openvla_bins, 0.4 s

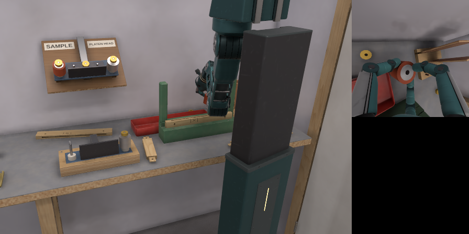R 192 -128 1744, 33 47 82, 94 -7 -34, 38, tips 0 -34 152, 12 7 146, -30 17 152. Base. Camera 745, 2 -91 -42

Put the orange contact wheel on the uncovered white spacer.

68 101 75 141 72 145 40 128 128 128 128 128 128 128 128 128 128 128 128
